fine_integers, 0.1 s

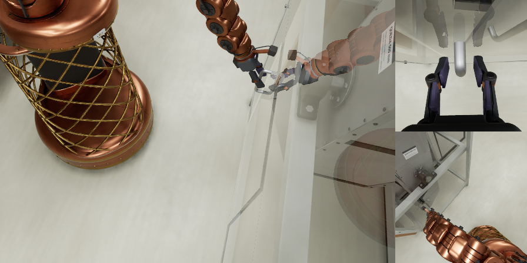R 473 559 574, 42 42 -80, 71 -70 0, 40. Camera 880 4 1421, -36 26 -90, 52 85 4
47331,55852,57408,-25582,-10664,-8508,4030

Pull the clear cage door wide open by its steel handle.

47216,55789,57384,-25584,-10658,-8502,29
